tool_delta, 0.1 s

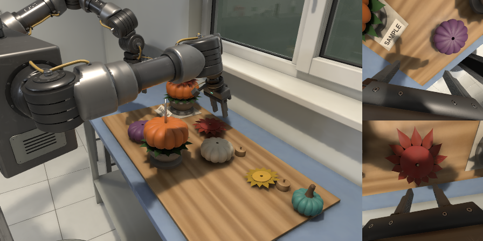R 166 495 1007, 24 96 16, -56 0 83, 50. L -178 439 1036, 0 100 0, -50 0 -86, 110. Base. Camera 583, 1 47 88, 100 -2 0

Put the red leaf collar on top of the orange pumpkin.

R497500509500500500500 B500500500
